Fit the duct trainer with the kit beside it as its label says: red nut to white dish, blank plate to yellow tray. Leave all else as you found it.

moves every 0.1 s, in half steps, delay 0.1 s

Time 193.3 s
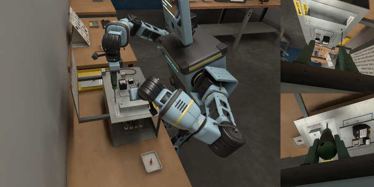C541 R475643442501600500476500597033e494600516 L505642412482575564404500474056e580628344

R529478513500442500500
R544490520500412500500e491496529
R553496524500396500500e487500532
R557496524500392500500e487504527
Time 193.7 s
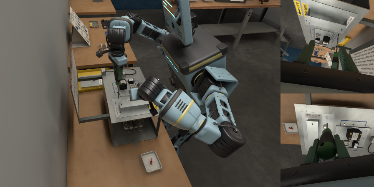C541 R483640446500600500432500573033e492599522 L505643412483575564404500474056e580628344

R557496524500390500500e487506523
R555498523501390498500e488510521
R555498519501390498500e490512513
R559502516500390500500e489518504
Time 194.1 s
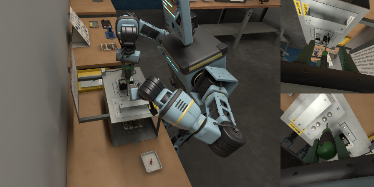C541 R495639451500600500400500499033e490601526 L505642412482575564404500474056e580628344

R558502512500390500500e492518498
R559506510501390498500e493520490
R561506506500390500500e503498495
R559506505498392499500e504496491
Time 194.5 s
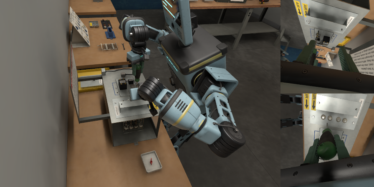C541 R508640453500600500434500425033e489603525 L505643412482575564404500474056e580628344

R559506505499394497500e500510487
R555506506501400498500e502502490
R542504504500420500500e507492490
R530502503500446500500e503498493
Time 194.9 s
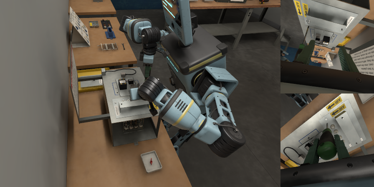C541 R520641454500600500505500400033e490603523 L505643412483575564404500474056e580628344

R514502502500472500500
hold
hold
hold
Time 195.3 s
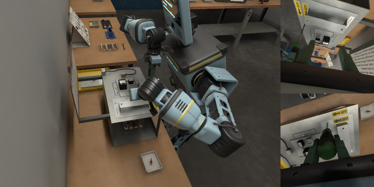C541 R523641455499600500523500403033e490604522 L505643412482575564404500474056e580628344

R493510497501502498500
R485522493
R489522495
R496516498
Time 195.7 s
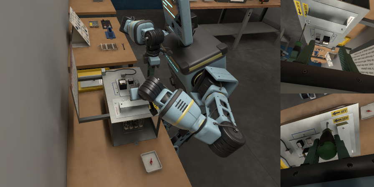C541 R521644454500600500522500402033e489606522 L505643412482575564404500474056e580628344

R500512500
R500512500
R500510500
R501512498
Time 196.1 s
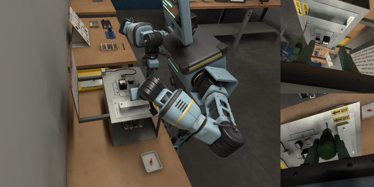C541 R521646454500600500522500402033e488607522 L505642412482575564404500474056e580628344

R501514498
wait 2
R500512500499524497500
R500510500499554497500e501488512
R501510498498580499500e508474512
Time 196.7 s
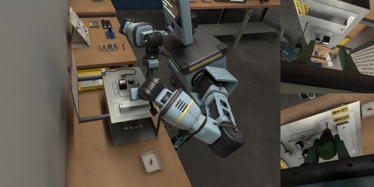C541 R521646454500600500509500400033e489605523 L505643412483575564404500474056e580628344

R501510498500600500500e510470511
R499508497500608500500e512470512
R499508497498610499500e514468513
R499508497498610499500e514468513
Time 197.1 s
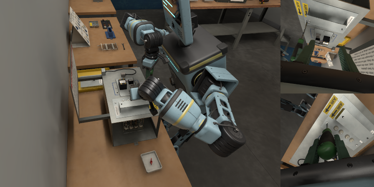C541 R521646454500600501440501420033e492598525 L505643412483575564404500474056e580628344

R499508497497610501500e516466512
R499508497497610501500e519466511
R497508496497610501500e524462511
R497506496499610502500e527460508
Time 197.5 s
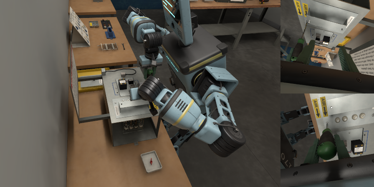C541 R521647454500600500402500479033e495592527 L505643412483575564404500474056e580628344

R497506496499610502500
R499506497498612504500e532460506
R498506499498608504500
R496506498498582504500e529468505
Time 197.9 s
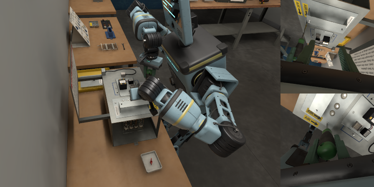C541 R521647454500600500423500564033e502582528 L505643412482575564404500474056e580628344

R500500500500484500500
hold
R498500499
hold
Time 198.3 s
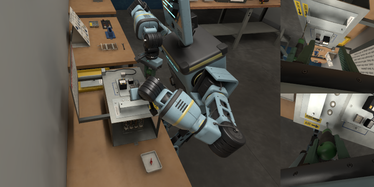C541 R521647454500600500425500566033e502583528 L505643412483575564404500474056e580628344

hold
R500490500
R500478500500496500500e496502503
R491458500497490501500e488510508
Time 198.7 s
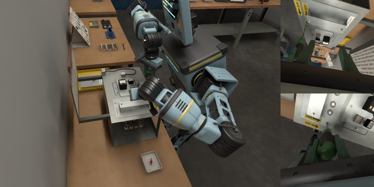C541 R521647454500600500424500566033e501584528 L505643412483575564404500474056e580628344

R478438501493482501500e480518515
R454430503488468501500e469528528
R435456503484454501500
R433468488477450502500
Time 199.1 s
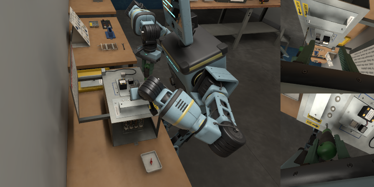C541 R514636454500600494414503550033e495590534 L506642412482575564404500474056e580628344

R446480473471450506500
R466492449462452511500
R484502431454456514500
R492510421451458510500e473550505
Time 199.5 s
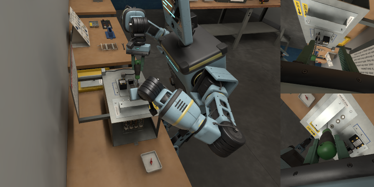C541 R504632446501595469401506514033e488599537 L505642412482575564404500474056e580628344

R496510419448458507500e471560504
R498510420451460501500
R501510426457466498500
R507510433470478497500
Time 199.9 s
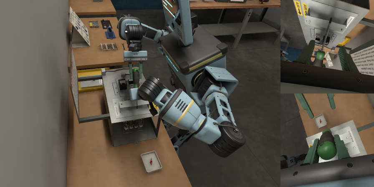C541 R503634429512579439402501482033e483614535 L505643412482575564404500474056e580628344

R511512443483488499500
R514512451
R511512461498498499500e507498470
R506506477e506498483
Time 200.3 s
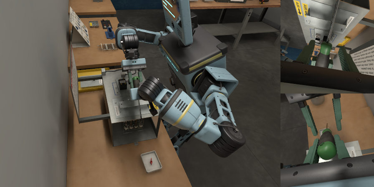C541 R505637417518571432404499474033e483618527 L505643412482575564404500474056e580628344

hold
hold
hold
L503498499500500500484
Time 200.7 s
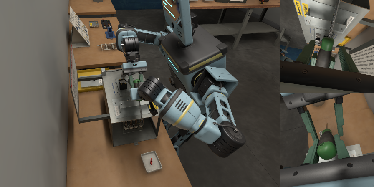C541 R505637415518571432404500473033e483618526 L505642412482575564404500474056e580628344

L504496497500500500460
L503498499500500500460
L500500500500500500465
L500500500
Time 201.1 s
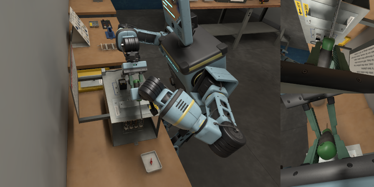C541 R505637415518571432404500473033e483618526 L506642412483575564404500474029e581628344

hold
hold
R502500501500502500523
hold
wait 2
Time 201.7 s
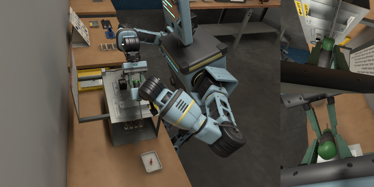C541 R505637415518571432403500474054e483617526 L506642412483575564403500474029e581628344

hold
hold
R497492507
R494476523
R489464539 L504502486494500499500
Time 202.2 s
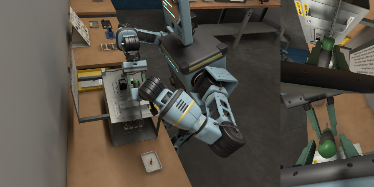C541 R505635417518571432403500474056e483617528 L506642412483575564404500474029e581628344

R485462551502500501500 L510510460480500495500
R479482563510500502500 L522520433467500491500
R473514578522498506500e497488549 L541534411451500486500
R467544590532498508500e498488552 L563546408444498483500
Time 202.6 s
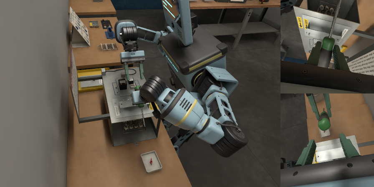C541 R500632431516577438403499474056e482614538 L511647398487589544404499474029e583627344

R464560600536500508500e498494552 L585554422440498483500
R461566603538500509500e498500547 L592564444446498484500
R461568603539500511500e499500544 L586578463457498484500
R461566603539498511500e500502542 L571594480471498487500
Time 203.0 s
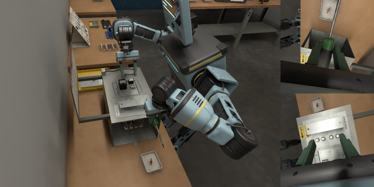C541 R492645453510592461403499474056e482614550 L529661385498600507404500472029e593629343

R461566603540498510500e501504540 L554610497487498490500
R464568596540500510500e500508533 L543616507497498492500
R469568581537500511500e501504518 L540618510502498492500
R477562558531500510500 L537620511503498493500
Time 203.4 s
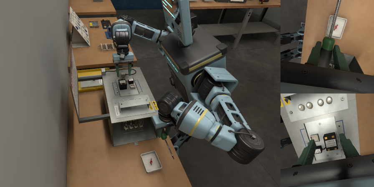C541 R485658472504599485404500474056e482615556 L538683385504600501405504470029e600635343

R487554532523500506500 L537622511503498493500
R497532512514500504500 L535618510503498495500
R499516502 L536620512503498493500
L538618513
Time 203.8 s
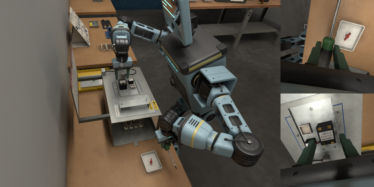C541 R482668478499600500404499474056e481616556 L546710387510599504405510469029e604640343

L542612513500500496500
L539596511e485516500
L527576508
L514552504
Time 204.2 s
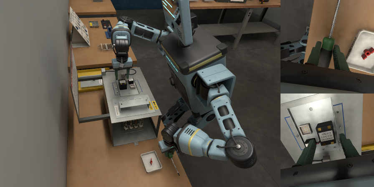C541 R482668478499600500404499474056e481616555 L554735390512599504406513469029e600646343

L508534502
L502516501
hold
hold
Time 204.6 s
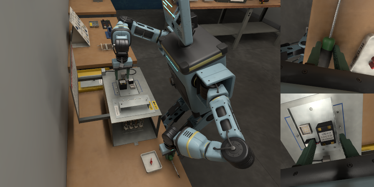C541 R482668478499600500404499474056e481616555 L555739391513599504406513469029e599647343

hold
R502516501
R502534501502500501500
R502544501
R502546501500502500500
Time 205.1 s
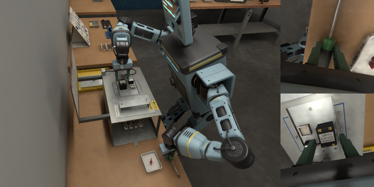C541 R483673478499600500404499474056e481620555 L555739391513599504406513469029e599647343

R500540500
R500528500500500500500
R500512500
R500504500
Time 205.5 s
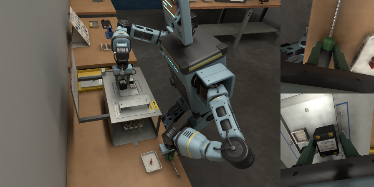C541 R483680478499600500403499474056e480623555 L555739391513599504406513469029e599647343

hold
hold
L500500500
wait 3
R500500500500500500460 L500500500500500500513
R498500499500500500460
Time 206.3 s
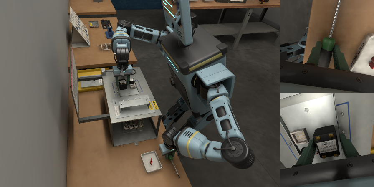C541 R483680478499600500403499474056e480623555 L555739391512599504406513469029e599647343

R500500500500500500460
R500500500500500500490
R500498500500500500490
R500486500500500500490 L498488499
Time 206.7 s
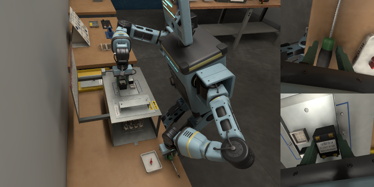C541 R483680478499600500403499474044e480623555 L555739391512599504406513469042e599647343

R501470498 L498472499
R504466497500486500500 L495454497
R506474496500468500500 L486442496
R511484492500446500500 L477424492
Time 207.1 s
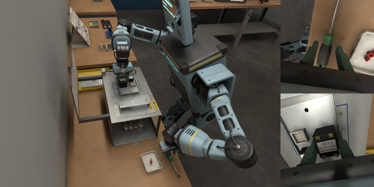C541 R483675478499600500407499463044e480621555 L554730390512599504406513469042e602644343

R514488489501426498500e499500488 L469406490
R517492488501416498500e499500488 L464398488
R515490487498414499500e498506490 L463396489
R517496488498414499500e497512488 L465400490
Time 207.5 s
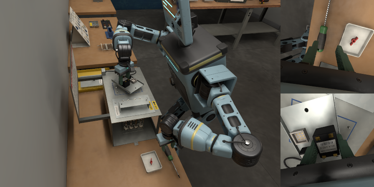C541 R486673475499600500444499417044e480622552 L546708388512599504406513469042e603640343

R516502490500414500500e497512488 L465404490
R516504490500416500500e498510486 L473424492
R516504490501420498500e499508484 L481448493
R513502491501436498500e499506488 L490474498
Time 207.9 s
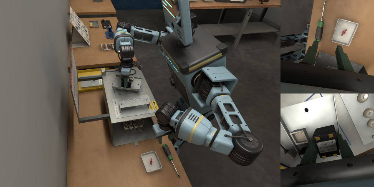C541 R490674473500600500505500400044e479625549 L541691386512599504406513469042e600637343

R508502493500454500500e499504493 L496492498
R504500495500474500500 L500500500
R503498499
hold
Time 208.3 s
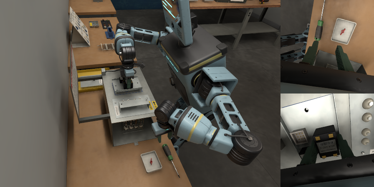C541 R491675472500600500527500404044e479625548 L540690386512599504406513469042e599637343

hold
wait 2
R501498503502502501500
R501502503
R501506503
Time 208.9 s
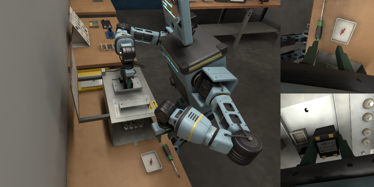C541 R491675472500600500526500403044e479625548 L540690386512599504406513469042e599637343

R502510501
R500510500
R500510500
R500508500
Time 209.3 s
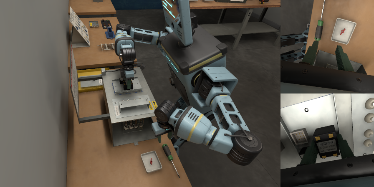C541 R491678472500600500526500403044e479627548 L540690386512599504406513469042e599637343

R502508501
R502510501
R500510500
R500508500
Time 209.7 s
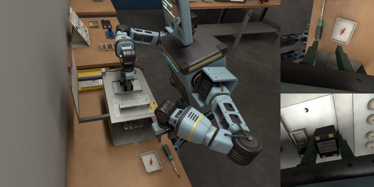C541 R491680472499600500526500403044e479628548 L540690386512599504406513469042e599637343

R500508500
R500498500500500500500
R500498500501500498500
hold
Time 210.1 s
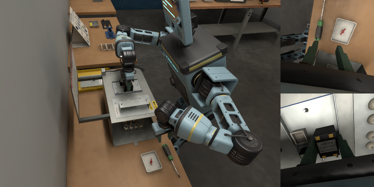C541 R491680472499600500525500403044e479629548 L540690386513599504406513469042e599637343

hold
hold
hold
R500500500500500500514
R500500500501500498500
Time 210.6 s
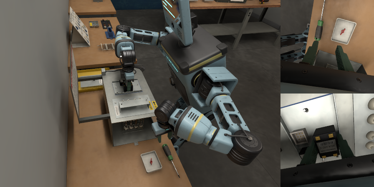C541 R491680472499600500526500403050e479629548 L540690386512599504406513469042e599637343

hold
hold
hold
R501484503
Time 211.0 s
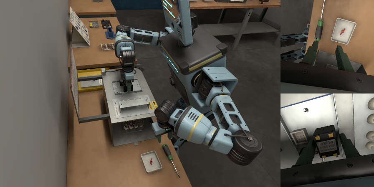C541 R491680472500600500526500403058e479629548 L540690386512599504406513469042e599637343

R501462503
R498444514500504500500
R494436532500510500497
R489448566500520500500
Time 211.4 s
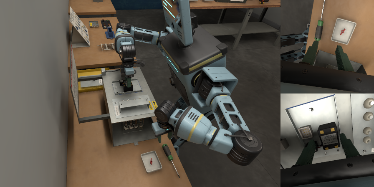C541 R491671475500600500523500403058e479625550 L540690386512599504406513469042e599637343

R486470597500530500497e515486595
R484488616500534500500e524496615
R483494622501536498497e534504622
R484496625503538499500e544510624
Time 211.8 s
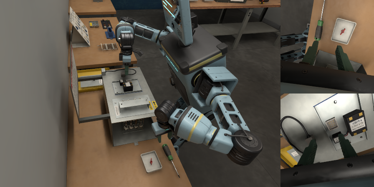C541 R487665500500600500498500400048e485623576 L540690386513599504406513469042e599637343

R482496624502538501497e555508618
R482498624503538499500
R482496624501538498500
R482496624500538500500
